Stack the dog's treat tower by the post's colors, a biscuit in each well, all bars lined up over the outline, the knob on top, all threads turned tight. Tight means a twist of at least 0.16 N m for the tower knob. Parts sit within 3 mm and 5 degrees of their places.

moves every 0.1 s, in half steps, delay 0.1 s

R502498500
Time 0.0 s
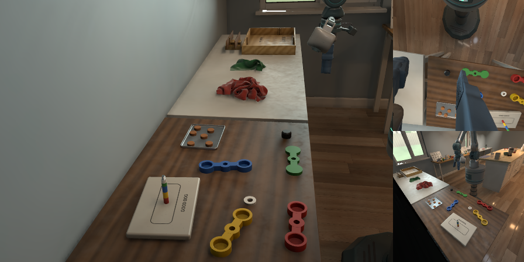C527 R608609561500600500466500406090e680484551

B501503500
B505510500
B509519500
B514529500
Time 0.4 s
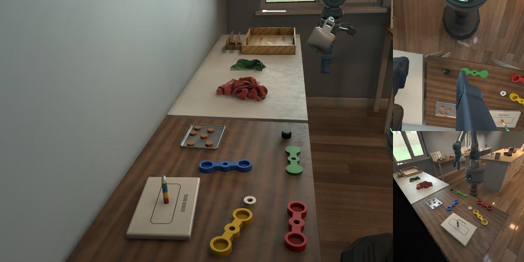C527 R604609557500600500466499406090e677484549

B518538500
B522546500
B525552500
B528557500
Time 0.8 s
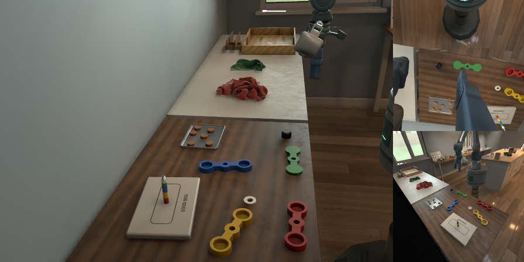C527 R588609542500600500466500406090e662484534

B530560500
B530562500
B530562500
B529560500
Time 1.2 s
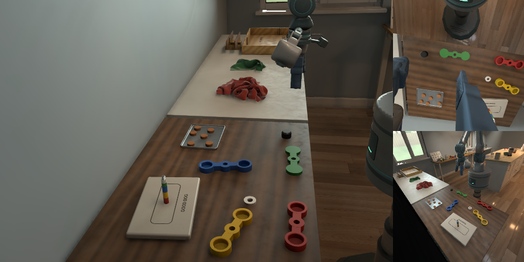C527 R567609521500600500466500406090e641484515

B527557500
B525553500
B522546500
B519538500
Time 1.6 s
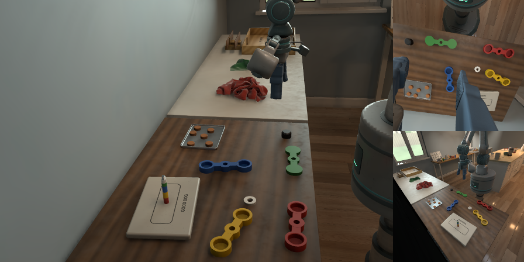C527 R551609506500600500466500406090e624484497

B515530500
B510521500
B505511500
hold
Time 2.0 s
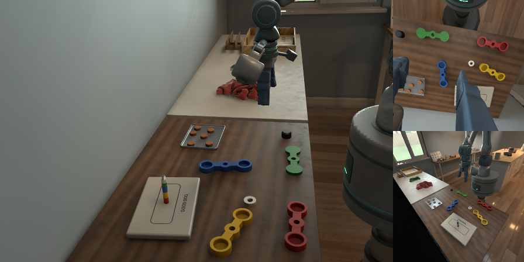C527 R543609499500600500466500406090e616484490

hold
R502498500
hold
hold
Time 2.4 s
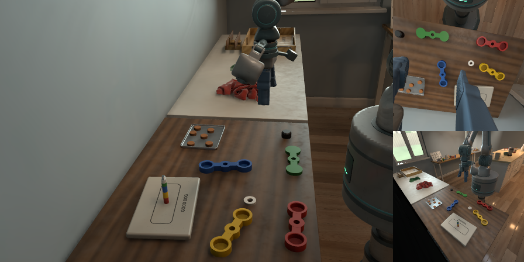C527 R544609499500600500466500406090e616484490

hold
hold
R506494491500492500462
R511494478500482500500
R520514460500466502500
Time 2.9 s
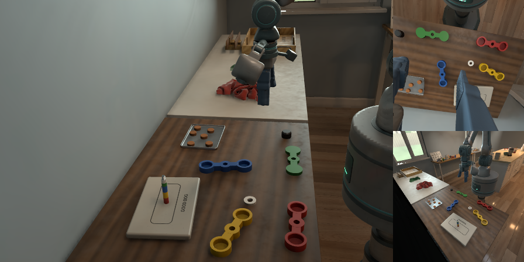C527 R544609497500600500471500404087e617484489

R526540445500454502500
R529564431500442502500
R530578425500434500500
R533584424500432502500
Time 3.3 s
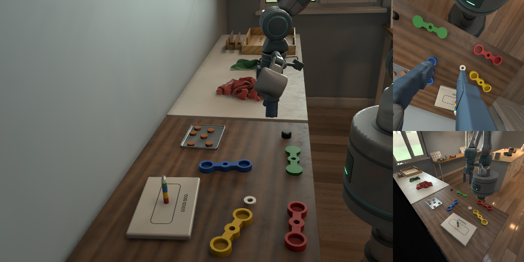C527 R550621484499600500512500401052e612485486

R533586424500432502500
R535586424500432502500
R534588426500434502500
R532590427498436501500
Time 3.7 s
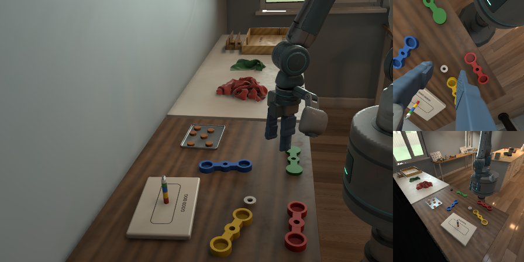C527 R556637470498600501553502415052e599491477

R531592429498436501500
R531592431498436501500
R530592435498438501500
R528586445500446502500
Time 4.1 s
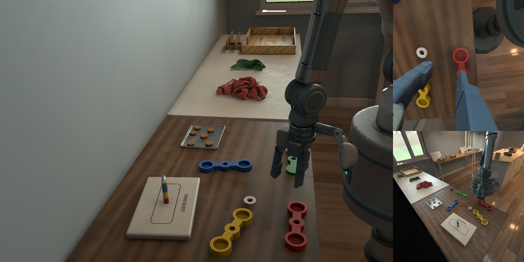C527 R562657455498600499586502448052e583503462

R521576458500458502500
R512558474500474502500
R507542489500488502500
R505522497
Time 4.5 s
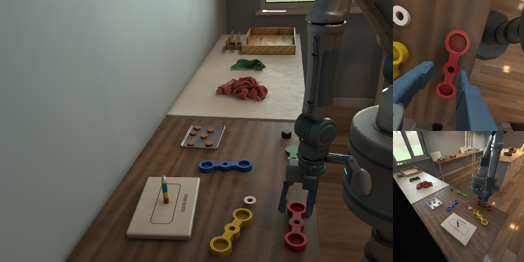C527 R565673447497600499596502473052e574514452

hold
hold
hold
R501498502500498500500
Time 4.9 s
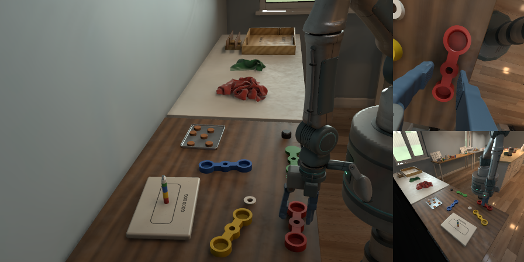C527 R565674447497600499596503473052e574515452

R501500502
R501512502
R501526504
R501534504
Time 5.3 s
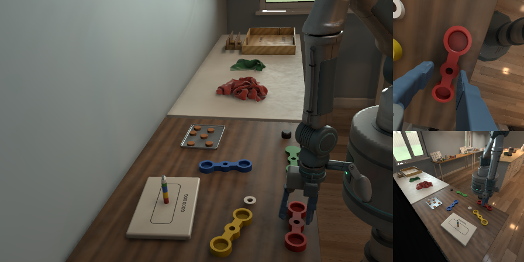C527 R565677448497600499597502474052e571518451

R501530502
R504516501
hold
hold
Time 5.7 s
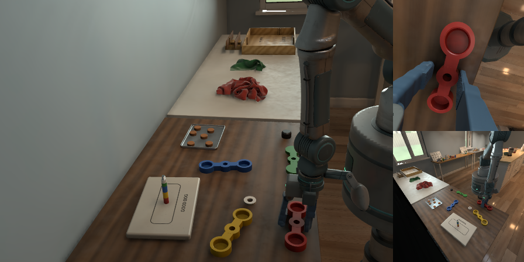C527 R565681448497600499597503474052e568522450

hold
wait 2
R504496501
hold
hold
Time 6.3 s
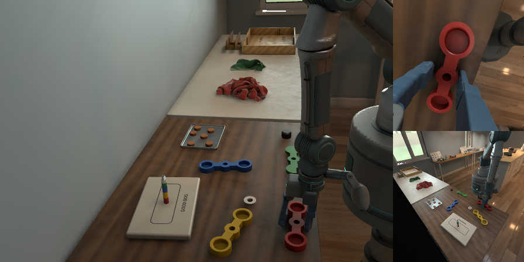C527 R565681448497600499597503474052e569522450

hold
R501498502500500500483
hold
hold
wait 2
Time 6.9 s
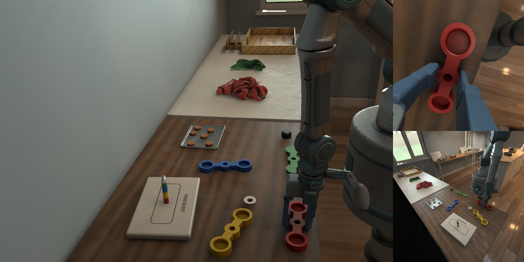C527 R565681448497600499597502474042e568522450

hold
R502488500
R500474500500504500490
R486460507500516500500
R459454515500538500500
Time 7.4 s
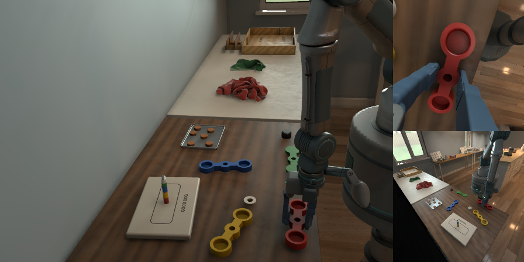C527 R564677448497600499595502470041e571518452

R431452522498560500500
R409452529499578498500
R395452532500588498500
R389454535502592500500
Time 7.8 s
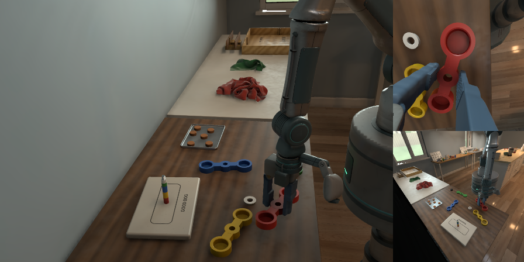C527 R543666454499600499559500420041e572512463

R391456535502592500500
R391458535500592500500
R391460535502592500500
R391464533502592500500
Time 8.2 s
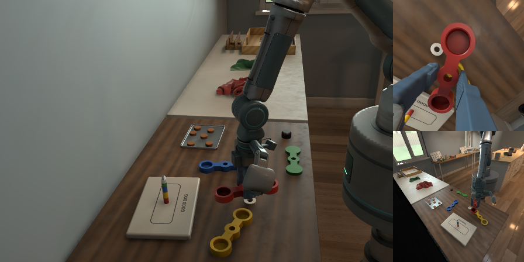C527 R522659461500600500504500400041e569513471

R389466533501592502500
R389466533501592502500
R391466535504592501500
R391468535504592501500
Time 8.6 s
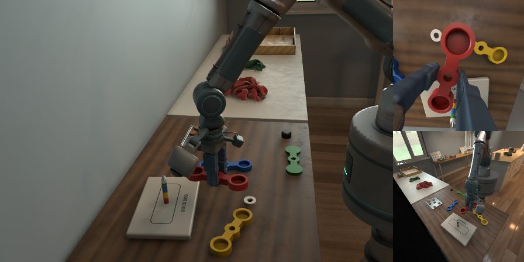C527 R498652468502600501440502420041e563519476

R391472533503592503500
R391474533503592503500
R395478532503588503500
R404484530503580503500
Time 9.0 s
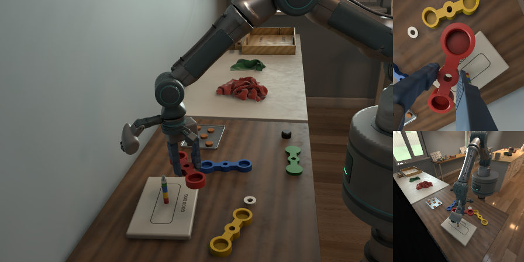C527 R475647475503600502403504475041e553532480

R426496523503564503500
R453510515501542502500
R476512506501522504500
R493506502
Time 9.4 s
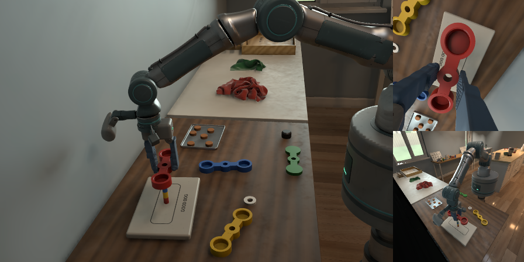C527 R462649478503600502401503510041e548544482

R502498500500502502500
R504496501500500500500
hold
hold
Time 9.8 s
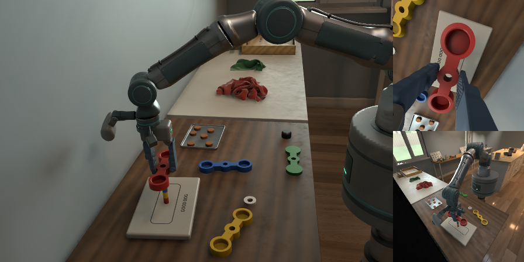C527 R463649478503600503401502510041e547545482

R501512496
R499526494
R499530494
R502524499
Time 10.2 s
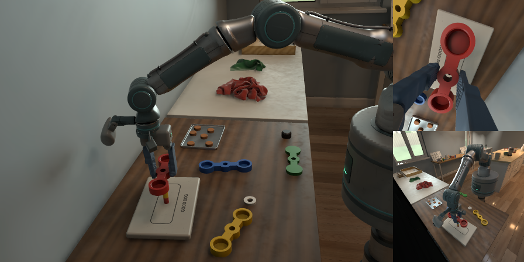C527 R462654477503600503401503510041e546548481

R504522501
R503528503
R502542500
R504556501
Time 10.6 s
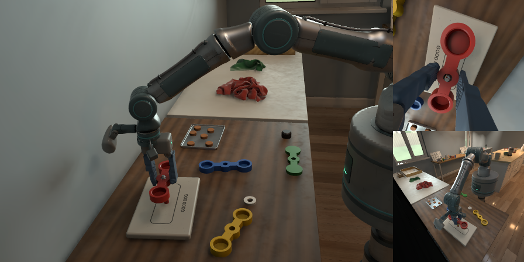C527 R462661477503600503401503510041e545553481

R504560501
R504556501
R504546501
R502532500
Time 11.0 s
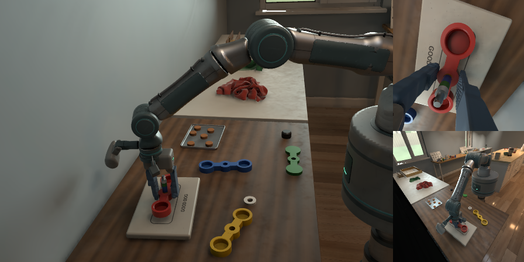C527 R462674477503600503401503510041e543561481

R502514500
R504502501
hold
hold
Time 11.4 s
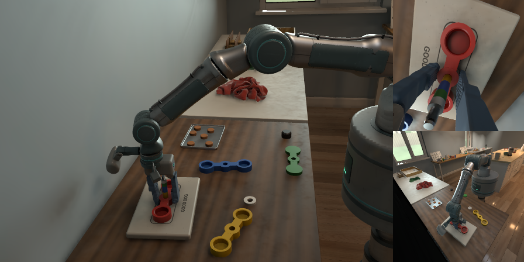C527 R462676477503600503401502510041e542562481

R504498501500500500510
R504498501500500500506
hold
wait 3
R501496502
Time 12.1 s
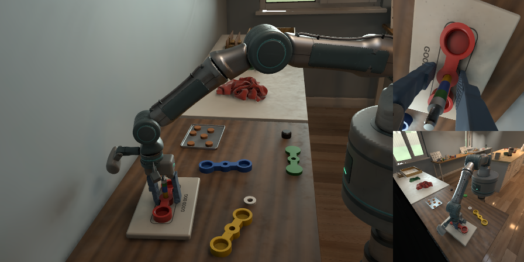C527 R462676477503600503401502510047e542562481

R500484502
R499472504
R504460515500504502500
R511458531500510502500
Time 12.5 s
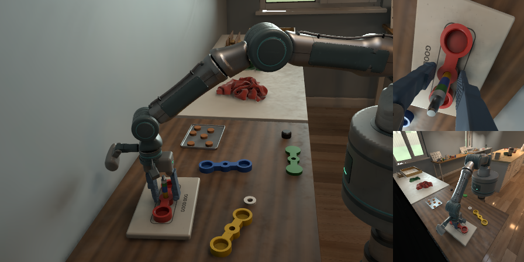C527 R462672478502600503401502511047e543559482

R520462562499516506500
R528472587500522508500
R533480603500526508500
R532484605500528508500
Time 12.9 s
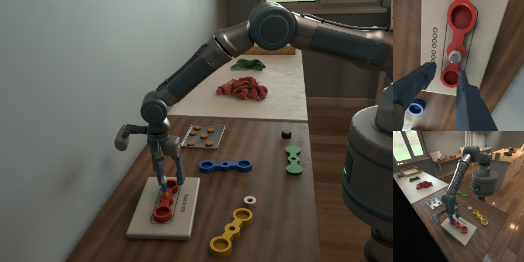C527 R467666494498600502403497526047e547547491

R532488606500528508500
R532490606500526510500
R534492605500526510500
R534492605502528509500
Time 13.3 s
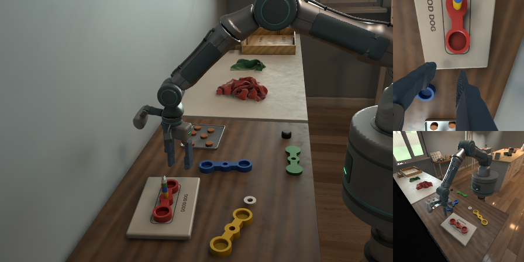C527 R474664519490599503412490547047e551539503

R534494605502528509500
R532496605502526509500
R532498606502526509500
R532498606502528509500
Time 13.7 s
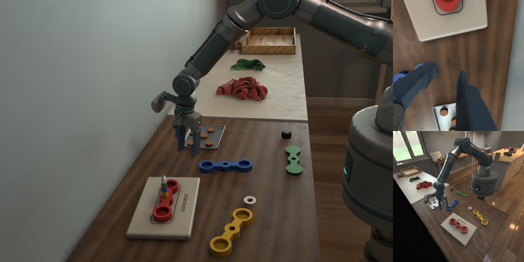C527 R480664542484599506424484563047e556535515

R534500605502528509500
R532500605502526509500
R534502605502526509500
R534504605502526509500
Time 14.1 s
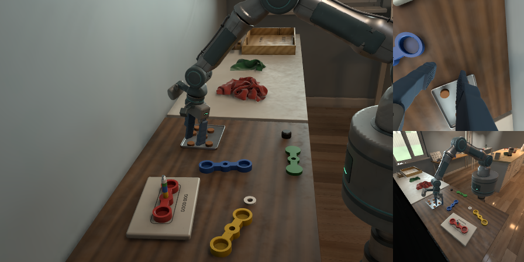C527 R486664562480598510438480575047e561535526

R532506605504528509500
R531508602504528509500
R529514593504524509500
R526518580502520507500
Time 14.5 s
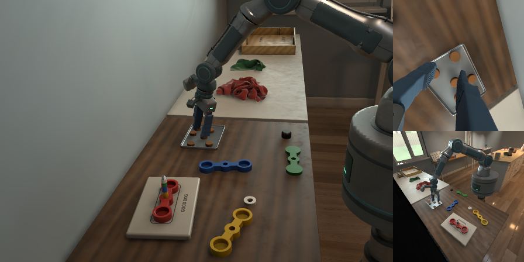C527 R493667583476596515455475586047e565538537

R519526550503514505500
R509526523
R503518503502502500500
hold
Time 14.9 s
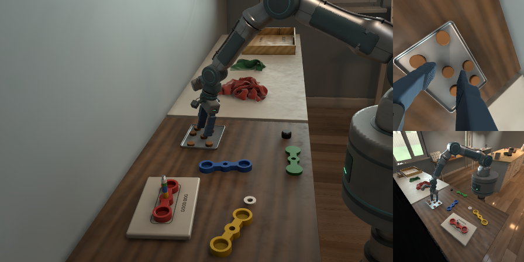C527 R495673591475595518461473588047e566543541

hold
hold
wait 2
R499496496
R499496494
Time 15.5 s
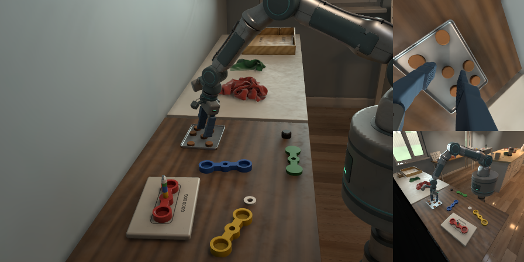C527 R495673591475595518461473588047e566543541

hold
hold
hold
R500510498500500500488
R499522498500500502500
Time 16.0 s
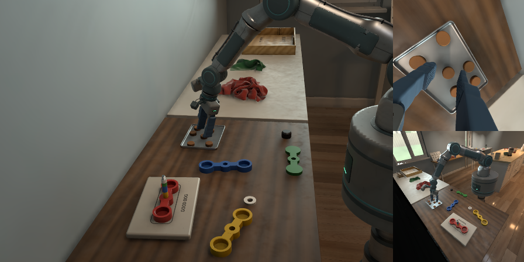C527 R495674590475595518461473588047e565543541

R501528496
R501522496
R503510497
hold
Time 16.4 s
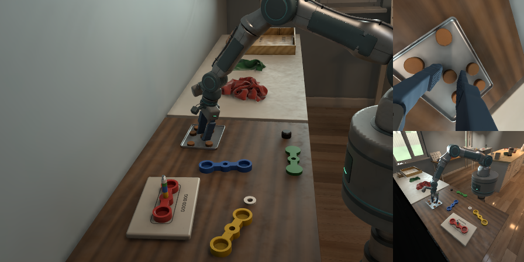C527 R494678590475595518461473588035e564547542

hold
R500498498
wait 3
R500498498500500500489
hold
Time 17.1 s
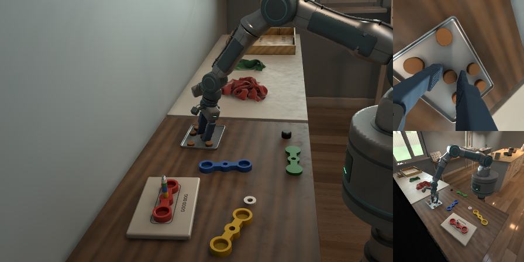C527 R494678590475595518461473588035e564547542

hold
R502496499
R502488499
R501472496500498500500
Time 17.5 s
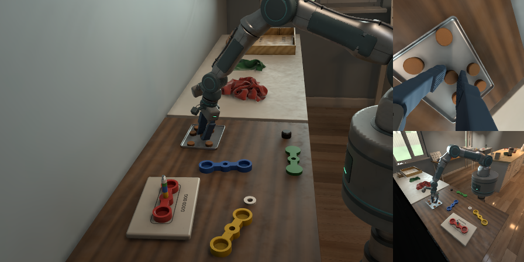C527 R494677590475595518461473588028e564547542

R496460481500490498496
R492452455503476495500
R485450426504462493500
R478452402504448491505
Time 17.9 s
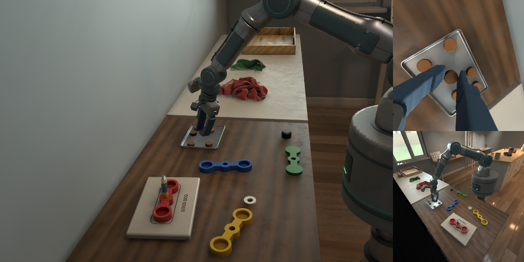C527 R492668579475596515443473578029e565539537

R476456385505442489500
R478460379504438491500
R478462379504438491500
R476466379502438490500
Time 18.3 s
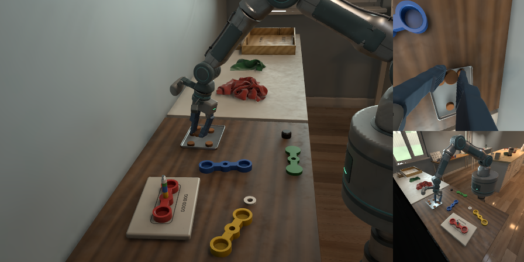C527 R488661557477597509416476548028e563530524

R474466378502438492500
R476470379502436492500
R478470379502436492500
R476472379501436494500
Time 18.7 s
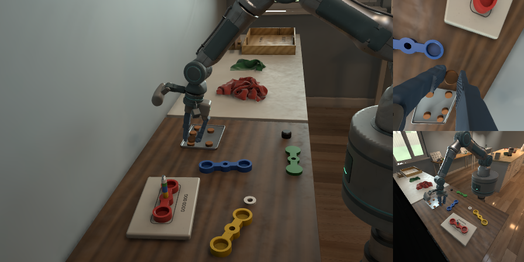C527 R482655532481598502402481504028e561526511

R476474379501438494500
R476474379501438494500
R476476379501436496500
R476478379501436496500
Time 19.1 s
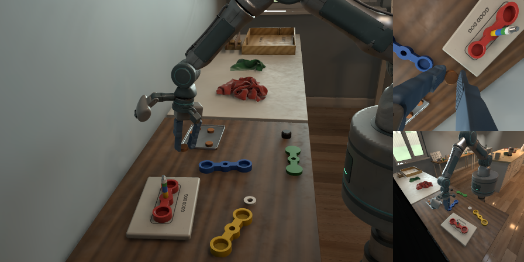C527 R476650503486599496413486453028e559525499

R478480379501436496500
R478484379501436496500
R478488379499436498500
R478494379499436498500
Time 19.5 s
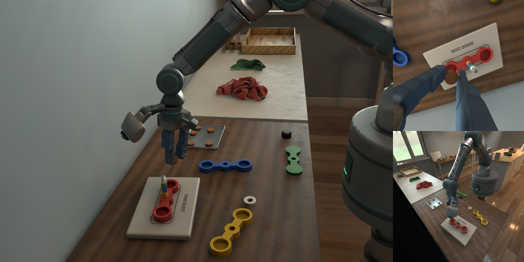C527 R471647477492599492444489418028e555529486

R479508382499436498500
R480530388499438498500
R484554414499450498500
R493574453498464500500
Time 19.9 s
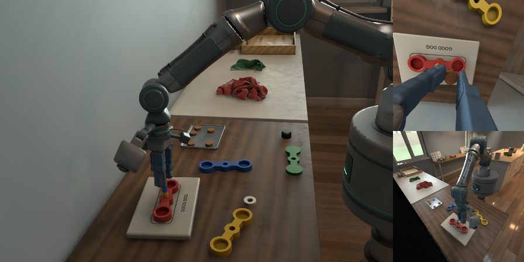C527 R466655456499600490481490402028e549541475

R500574484498478501500
R502558499498488501500
R502534500
hold
